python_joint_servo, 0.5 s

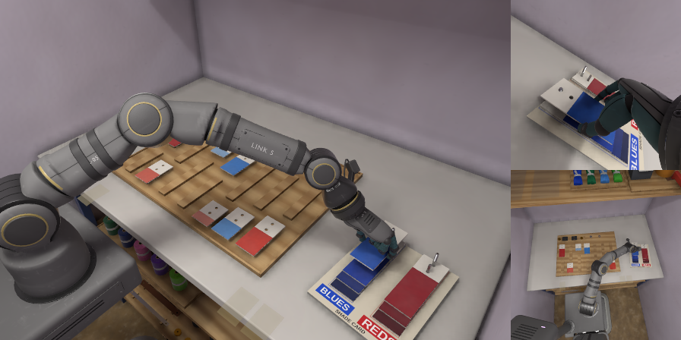R joints 19 60 -42 65 17 31 57, 502 -454 53, 26 -3 -96, -10 -99 0, 33, tips 13 8 104, 12 69 105, 5 37 53. Torso joints 514. Base. Camera -22 -612 651, 58 53 -62, 65 -76 -4
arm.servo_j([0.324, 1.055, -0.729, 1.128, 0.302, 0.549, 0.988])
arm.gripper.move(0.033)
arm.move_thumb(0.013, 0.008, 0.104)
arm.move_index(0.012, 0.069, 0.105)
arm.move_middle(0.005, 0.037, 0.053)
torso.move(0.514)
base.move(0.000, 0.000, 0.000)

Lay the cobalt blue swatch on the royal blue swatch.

arm.servo_j([0.329, 1.091, -0.720, 1.130, 0.309, 0.515, 0.999])
arm.gripper.move(0.017)
arm.move_thumb(0.014, 0.023, 0.103)
arm.move_index(0.014, 0.054, 0.103)
